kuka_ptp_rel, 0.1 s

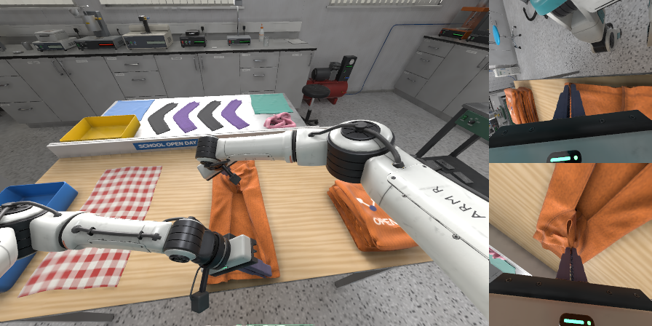R joints 85 -7 -107 66 -120 71 50, 581 69 60, 49 -7 -87, -46 82 -32, 3. L joints 56 37 -96 128 54 -46 -83, 249 -56 33, -5 -65 -76, -8 76 -64, 4. Torso joints 380. Base. Head 0 46. Camera 151 0 551, 70 0 -72, 0 -100 0

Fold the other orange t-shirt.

R: PTP_REL {A1 -0.58, A2 -0.61, A3 -0.50, A4 -0.69, A5 -0.57, A6 -0.59, A7 -0.19}
R: GRIP(4.0)
L: PTP_REL {A1 -0.53, A2 0.91, A3 -0.20, A4 -0.16, A5 0.12, A6 1.76, A7 -1.14}
L: GRIP(5.0)
